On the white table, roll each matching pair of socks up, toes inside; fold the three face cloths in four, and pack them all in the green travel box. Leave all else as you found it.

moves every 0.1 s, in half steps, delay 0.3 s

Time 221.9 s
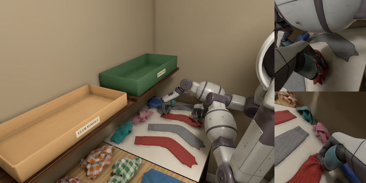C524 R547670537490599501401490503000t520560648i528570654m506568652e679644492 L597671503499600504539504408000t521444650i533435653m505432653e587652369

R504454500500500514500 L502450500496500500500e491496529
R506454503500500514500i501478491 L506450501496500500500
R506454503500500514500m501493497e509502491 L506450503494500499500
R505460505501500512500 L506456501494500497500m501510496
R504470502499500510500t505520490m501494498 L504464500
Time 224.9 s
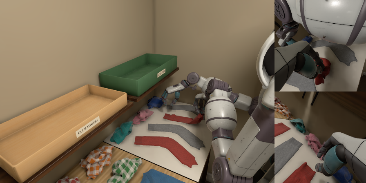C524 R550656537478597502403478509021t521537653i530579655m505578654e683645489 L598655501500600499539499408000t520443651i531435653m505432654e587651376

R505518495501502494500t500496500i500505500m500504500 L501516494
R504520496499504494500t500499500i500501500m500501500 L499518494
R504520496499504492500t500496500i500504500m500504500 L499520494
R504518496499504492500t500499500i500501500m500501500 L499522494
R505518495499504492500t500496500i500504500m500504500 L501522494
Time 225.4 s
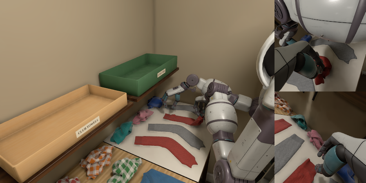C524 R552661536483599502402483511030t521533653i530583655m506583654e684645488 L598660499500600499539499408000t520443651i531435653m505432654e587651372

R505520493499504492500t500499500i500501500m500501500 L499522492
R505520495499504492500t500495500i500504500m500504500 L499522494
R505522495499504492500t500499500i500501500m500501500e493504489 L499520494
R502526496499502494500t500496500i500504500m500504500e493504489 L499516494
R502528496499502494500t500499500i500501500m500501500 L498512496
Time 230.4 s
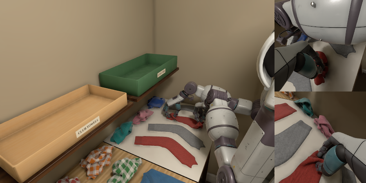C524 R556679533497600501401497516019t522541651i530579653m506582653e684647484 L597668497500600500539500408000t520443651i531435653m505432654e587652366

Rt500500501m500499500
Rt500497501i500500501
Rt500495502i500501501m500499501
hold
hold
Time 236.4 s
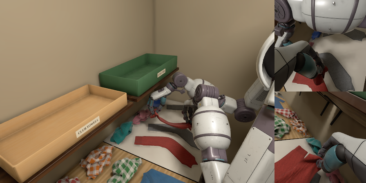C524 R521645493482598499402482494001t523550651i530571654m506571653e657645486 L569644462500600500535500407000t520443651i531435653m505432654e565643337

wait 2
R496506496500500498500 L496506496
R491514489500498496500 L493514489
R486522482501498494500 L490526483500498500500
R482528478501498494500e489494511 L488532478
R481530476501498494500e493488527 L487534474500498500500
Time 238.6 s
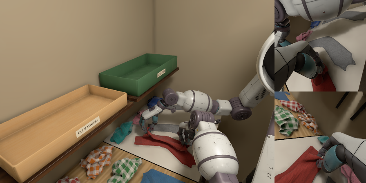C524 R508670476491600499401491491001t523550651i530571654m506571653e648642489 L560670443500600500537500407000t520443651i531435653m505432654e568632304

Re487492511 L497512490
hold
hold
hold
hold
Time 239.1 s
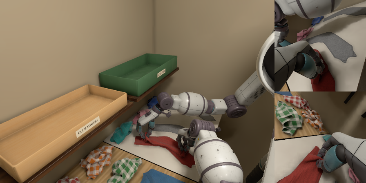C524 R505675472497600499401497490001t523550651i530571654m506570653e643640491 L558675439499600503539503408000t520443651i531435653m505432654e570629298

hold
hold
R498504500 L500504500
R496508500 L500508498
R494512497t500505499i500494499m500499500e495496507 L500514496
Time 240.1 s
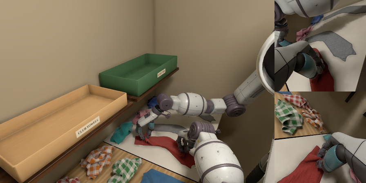C524 R504677472497600500401497490005t522547653i530572655m505572654e642639492 L558678438499600503539503408000t520443651i531435653m505432654e571629297

R494500499t500497500i500503500m500503500 L501502494t503515503i499491501m500495500
R492500499 L501500494t502510502i500496500
Rt500496500i500505500m500505500 L500500496t500507500i500495499m500493500
R494500501t500499500i500501500m500501500 L502500496t499500500i500499500m500497501
R494500501t500496500i500504500m500504500 L502500496t499501499i500496500m500494500
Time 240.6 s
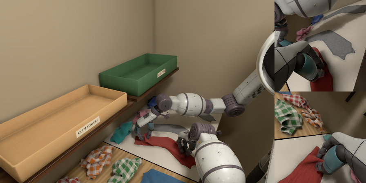C524 R502677472497600499401497490017t521539653i530576655m505577654e641639492 L558678436499600503539503408010t522458654i530428655m506428654e571628296

R494500501t500499500i500501500m500501500 L503500494
R494500501t500495500i500505500m500505500 L503500494t500505500i500494500m501493500
R494500499t500499500i500501500m500501500 L503502494t500502500i500498500m500499500
R494498499t500496500i500504500m500504500 L503500494t500504500i500496500m500498500
R494500499t500499500i500501500m500501500 L503500494m500501500
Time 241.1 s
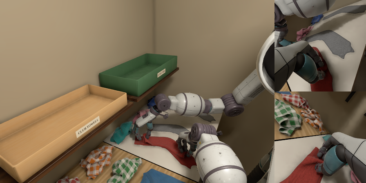C524 R501677472497600499401497490025t521536653i530580655m505581654e639639492 L559677435499600503539503408019t521461653i530423654m506420654e571627294

R494500501t500495500i500505500m500504500 L505500495t500506500i500495500m500496500
R494500499t500499500i500501500m500501500 L505500493t500502500i500498500m500498500
R496500500t500496500i500504500m500504500 L503500492t500505500i500496500m500495500
R496500500t500499500i500501500m500501500 L503498492t500502500i500498500
R496492502500500502500t500496500i500504500m500504500 L503494492t500505500i500495500m500494500
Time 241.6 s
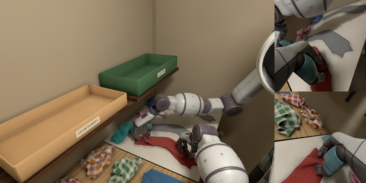C524 R499677472497600499401497490034t521531653i530585655m505585654e638638492 L559678434499600503539503408030t521467653i530417654m506416654e572627293

R496482502500500504500t500499500i500501500m500501500 L505486491t501502500i500498500m500497500
R498468502499500508500t500496500i499504500m500504500e505492523 L505476489t501505500i500495500m500495500
R500456500499500510500t500493500i499506500m500506500e511490527 L505466489t500507500i500493500m500495500
R507454505499500512500t500490500i500509500m500510500 L505464493t500509500i500491500m500494500
R513460508499498510500i500508500 L503470494
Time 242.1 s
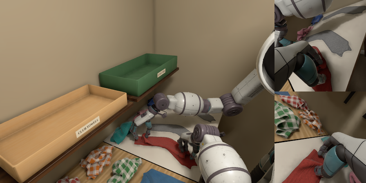C524 R498674472494600499401494490040t521528653i530588655m505588654e638638493 L560675431499600503539503408039t521471653i530413654m506410655e572625291

R522468515499498508500 L503476492500498500500
R528468519499498506500i500502500 L503476492
R537472525499498506500 L503478494500496500500
R545476529500498504500 L502482496500496502500
R552480534500498504500 L500486498500496502500
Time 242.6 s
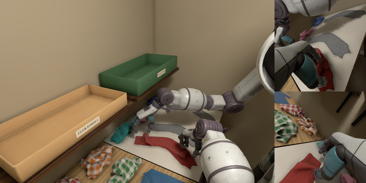C524 R502663475486599498402486489059t521518653i530598655m505598654e644637498 L561667429499600503540503408055t521480653i530404654m506404655e571623289

R554482537 L502488498500496500500
R549490532498498502500 L500492498500496500500
R537494525
R523498513500498500500
hold
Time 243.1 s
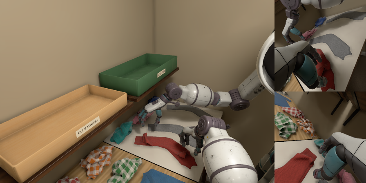C524 R514658482483598498402482487060t521518653i530598655m505598654e657636505 L562664429499600503543504410055t521480653i530404654m506404655e572623289

hold
hold
hold
R511500511500502498500 L500502498500498500500i500501500
R525500523500506498500 L500504496t500499500m500501500
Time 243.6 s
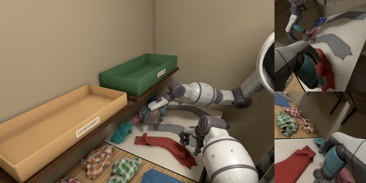C524 R517658484482598498402482487060t521518653i530598655m505598654e660635507 L561664429498600503543504410055t521480653i530404654m506404655e572623289

R544498537500512496500 L501508492500498500500t500496500
R555496545498516496500 L503510490500498500500t500492500i500504500m500503500
R563496548500518496500 L501512490500496500500t500499500i500502500m500502500
R565498548501520494500 L501512492t500495500i500504500m500503500
R565498544501520494500 L501512492t500502500i500501500m500501500
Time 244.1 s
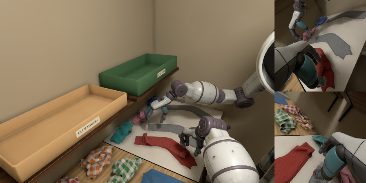C524 R524657490484599499401484493060t521518653i530598655m505598654e667635509 L562665427498600503544504410051t521476653i530405654m506405655e573623287

R563496546499520494500 L501512492500498500500t500500501m500502500
R566500542499518494500 L501512492t500501500m500501500
R500500500500500500500 L500498502500500500500i500501500
R502498502 Lt500496499i500502500m500501500
L500494504
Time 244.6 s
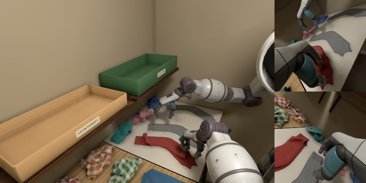C524 R536657498488599500401488506060t521518653i530598655m505598654e679634510 L562668425499600503546504411047t521475654i530408654m506409655e576622285

hold
Li500501500m500501500
Lt500502500i500500501
L500500502t500502501
Li500499500
L500502502
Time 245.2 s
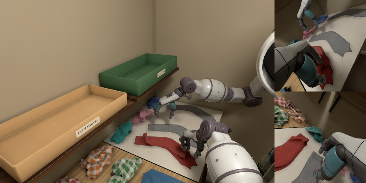C524 R537657498487599500401487506060t521518653i530598655m505598654e679634510 L562667426498600503546504411043t521474653i530410655m506410654e575622285

L500504500
L500506500
L500506500
L502506502
hold
L500504500
L500502500
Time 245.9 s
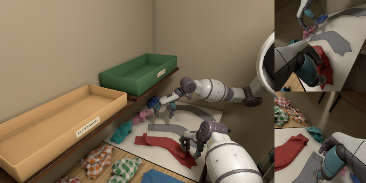C524 R537657498487599500401487506060t521518653i530598655m505598654e679634510 L561668426498600503546504411044t521474654i530409655m506410654e575622286

hold
hold
hold
L500500502t500498500i500502500m500502500
L500502504t500495499m500501500
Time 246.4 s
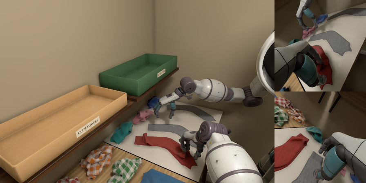C524 R537657498487599500401487506060t521518653i530598655m505598654e679634510 L562669426498600503546504411044t521474654i530409655m506410654e576622286

L498504504t500498500i500501500
L498504504t500498500i500503500m500502500
L498502504t500498500i500501500m500501500
L500500504t500499500
L500500504t500497500i500502500m500503500
L499500506t500497500i500505500m500505500
Lt500495500
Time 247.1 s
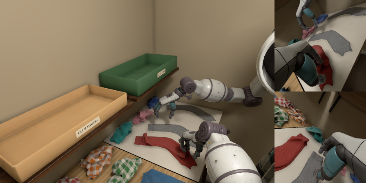C524 R537657498487599500401487506060t521518653i530598655m505598654e679634510 L561670427498600503546504411037t521470653i530413654m506412654e575623286

L500500504i500505500m500505500
L500500504t500496500i500505500m500505500
Lt500500499i500501500m500501500
L498500504t500496499i500503499m500501499
L498500504t500499500i500502500m500502500
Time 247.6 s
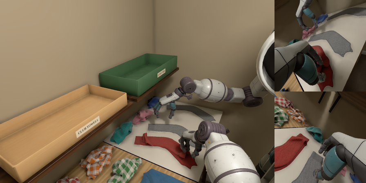C524 R537657498487599500401487506060t521518653i530598655m505598654e679634510 L561670427498600503546504411027t522465653i530418655m506418654e575624287

L497500506t500497500i500504500m500504500
Lt500498501
L500500504t500497500i500504500m500505500
L498500504t499497500i500504500m500505500
L497500506t499496500i500504500
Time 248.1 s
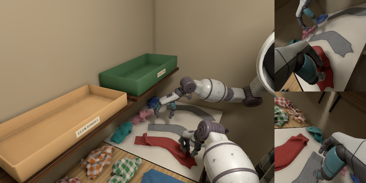C524 R537657498487599500401487506060t521518653i530598655m505598654e679634510 L560670428498600503546504411019t522462653i530423654m506422654e575624288

Lt500496500i500505500m500504500
L500500504t500496500i500505500m500505500
L500500504t500496500i500505500
L500500504t500496500i500505500m500505500
Lt500496500i500505500m500504500
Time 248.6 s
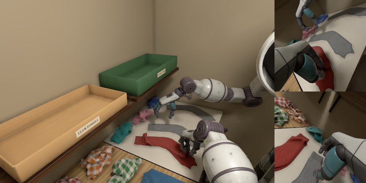C524 R537657498487599500401487506060t521518653i530598655m505598654e679634510 L560670429498600503546504411008t521457653i530429655m506429654e575625289

L500502502t500496500
L500504502t500496500
Lt500498499i500502499
Lt500494498i500505498m500503499
Lt501492497i500507498
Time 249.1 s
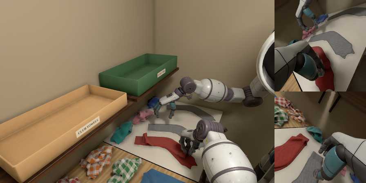C524 R537657498487599500401487506060t521518653i530598655m505598654e679634510 L559670430498600503546504411000t521452653i530435655m506435654e575625290

Lt500497499i500503499m500501499
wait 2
R500498502e497514477
Re492530451
R498498498e488542430 Lm500500501
Re485542426
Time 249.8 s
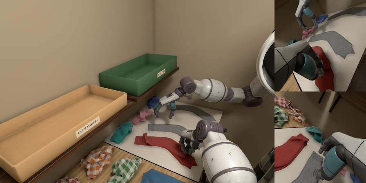C524 R537657499487599500401487506060t521518653i530598655m505598654e679635509 L559670430498600503546504411000t521451653i530436654m506437653e575625290

Re483540421
R500500500e481536419
Re477534419
Re475530419
Re472528416
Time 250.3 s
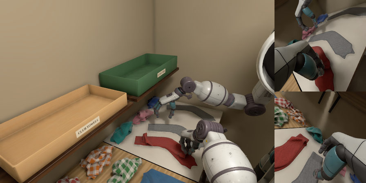C524 R536656498487599500401487506060t521518653i530598655m505598654e675645490 L560670430498600503546504411000t521451653i530436654m506437654e575625290

Re470522416 Lt500498500i500502500
Re472516430
R500500500 Li500503499
Lt501497499
hold
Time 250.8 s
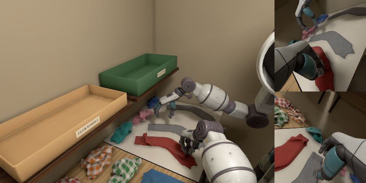C524 R536656499487599500401487506060t521518653i530598655m505598654e668651470 L560670430498600503546504411000t521451653i530436655m506437654e575625290

hold
hold
R500500500
R504500504500502500500e505498509 L500500498i499501499
R509500509500504498500e514496522 L500500496t500499500i499499500m500498500
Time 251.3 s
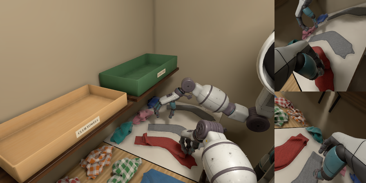C524 R537656499487599500401487506060t521518653i530598655m505598654e668651469 L560670430498600503546504411000t521451653i530436655m506437654e575625290

R516500516500506498500e524492537 L503500492t500504500i500494500m500493500
R524500521500508496500e526494531 L503500492t500501500i500497500m500496500
R527502523500510496500 L503502490t500505500i500495500m500494500
R527502523498512496500 L503502490t500502500i500498500m500498500
R529500524498512498500 L503500490t500505500i500495500m500495500
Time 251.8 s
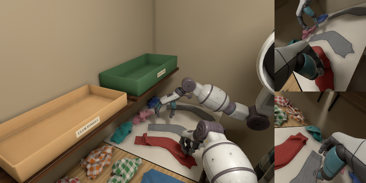C524 R539656501488599501401488509060t521518653i530598655m505598654e672650475 L560670429498600503546504411000t521452653i530433654m506433654e575624288

R531500524500512498500 L503500492t501502500i500498500m500498500
R533502524500514496500 L505502493t501505500i500495500m500495500
R533502524500514496500 L505502493t500502500i500498500m500498500
R533500524500514496500 L503502492t500505500i500495500m500495500
R535502526500514498500 L503502492500498500500t500502500i500498500m500498500
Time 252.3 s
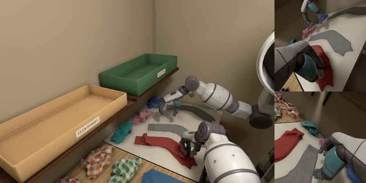C524 R546657507491600502402491519060t521518653i530598655m505598654e677650474 L561671427498600503546504411008t521456653i530428654m506428654e576623286

R535500526500516498500 L505504493t500505500i500495500m500495500
R537500525500516498500 L505504493t500502500i500498500m500498500
R539500525500516498500 L505508493t500505500i500495500m500495500
R541502525498518498500 L503512492t500502500i500498500m500498500
R545500527498520496500 L503516494t500505500i500495500m500495500
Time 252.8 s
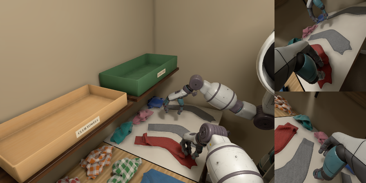C524 R555657513493600502405493532060t521518653i530598655m505598654e682651472 L562671425498600503547504412019t521462653i530422654m506422654e577622284

R549500528498522496500 L500520496t500507500i500493500m500493500
R545500526498522496500 L502524498t500510500i500491500m500491500
R538500521500520496500e511504475 L502526498
R523500511500512496500 L500516500
L498508500
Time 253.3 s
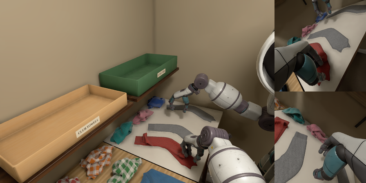C524 R567657520495600502412495547060t521518653i530598655m505598654e688651468 L562675423498600503547504412033t521469653i530415654m506415654e579621283

R500500500
R498502500500500500500
hold
R500500500
hold
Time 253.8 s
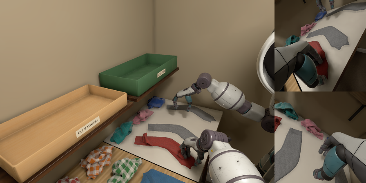C524 R571657522497600502415497553060t521518653i530598655m505598654e689651465 L562678423498600503547504412044t521474653i530410654m506410654e579621283

L500502500
L500504500
L500506500
hold
L500504500
L500504500
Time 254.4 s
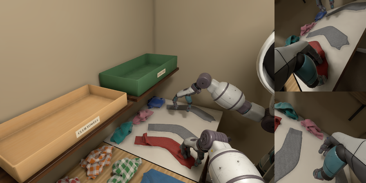C524 R571657522497600502416496553060t521518653i530598655m505598654e689651465 L562678423498600503547504412044t521474653i530410654m506410654e580621283

L500506500
hold
hold
Lt501499500
L500504502t501495500i500502500m500501500
L500502504t501491499i500505499m500502499
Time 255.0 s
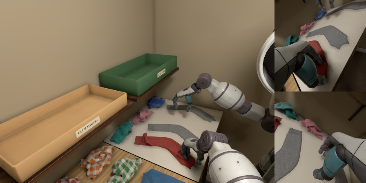C524 R571657522497600502416496553060t521518653i530598655m505598654e689651465 L562679423498600503547503412044t521474653i530410654m506410654e580622283

L497502506t501486498i500508499m500504499
Lt501489498
L498502504t501491498i500506499m500504500
L498502504t501493499i500505499m500504500
L498502504i500505499
L498502504t500496500m500503500
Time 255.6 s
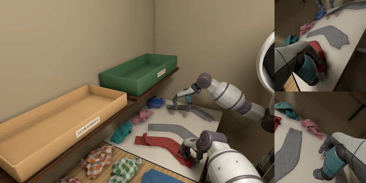C524 R571657522497600502416496553060t521518653i530598655m505598654e689651465 L562679424498600503547504412025t522461651i530418653m506414653e580622284

L500504504t500497500i500504500m500504500
L498504504t500497500
Lt500497499i500503500m500504500
L498502502t500496499i500503499m500503500
L498504504i500503499m500503500
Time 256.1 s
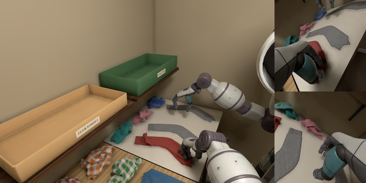C524 R571657522497600502416496553060t521518653i530598655m505598654e689651465 L561680425498600503547504412013t523455650i530424653m506420653e580623285

L498504504i500503500
L498502504t500498500m500502500
L498504502t500498500i500502500m500502500
L498504502t500497500i500502500
L498504502i500502500m500502501
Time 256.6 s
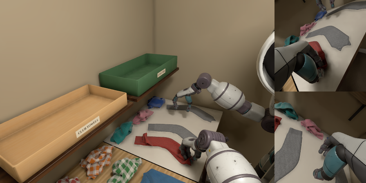C524 R571657522497600502416496553060t521518653i530598655m505598654e689651465 L561680426498600504547504412005t523451650i530428652m506424653e579624286

L498504504t500497500i500502500
L498504504t500496499i500503499m500502500
L498504504t500495499m500502500
Li500504499
hold
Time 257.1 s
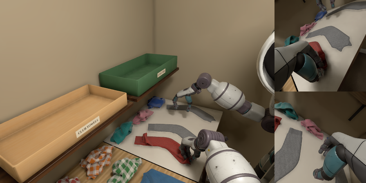C524 R571657522497600502416496553060t521518653i530598655m505598654e689651465 L560680427498600504547504412001t523450650i530430652m506427653e579624287

hold
Lt500495498i500504499m500501500
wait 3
L500500500496500500500
L500492502492500497500
L497484508491500495500
L495476511487502492500
R500500500 L494474513483502490500
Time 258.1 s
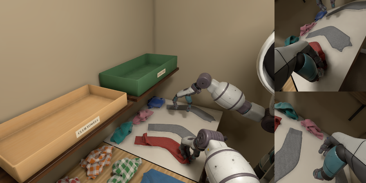C524 R571657522497600502416496553060t521518653i530598655m505598654e689651465 L560680427498600502547503412000t522450650i530430653m506429653e578625288

L492472515483500490500
L489476521481500490500
L487480523479500489500
L485484526479500489500
L485488526479500489500
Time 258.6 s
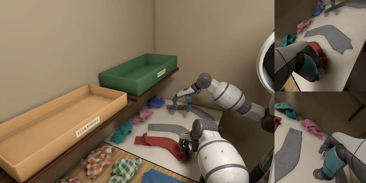C524 R571657522497600502416496553060t521518653i530598655m505598654e689651465 L559674430505599490546489412000t522450650i530430653m506430653e570630299

L485492528479500489500
L484496530479500489500
L484498530479500489500
L484498530479500489500
L484498530481500490500
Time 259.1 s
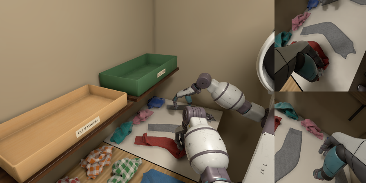C524 R571657522497600502416496553060t521518653i530598655m505598654e689651465 L556670435514595473544469416000t522450650i530430653m506430653e562636318

L484502530481500490500
L485508526481500490500
L485512526483500492500
L485516524483500492500
L487518525485500492500
